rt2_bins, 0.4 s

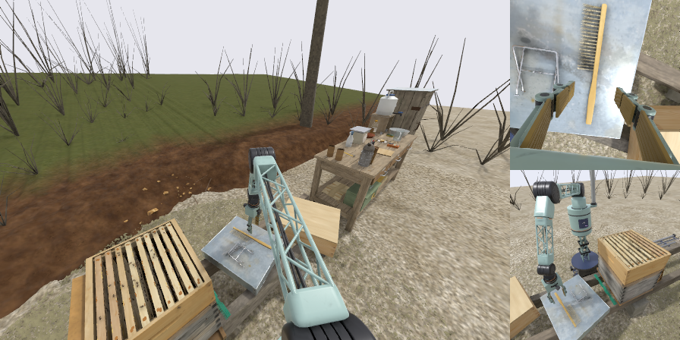R 810 -483 658, 2 -1 -100, 28 -96 2, 91. Base. Camera 49 151 1736, 67 -57 -48, -65 -76 0

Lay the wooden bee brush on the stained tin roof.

0 128 128 149 128 128 128 118 128 128 128
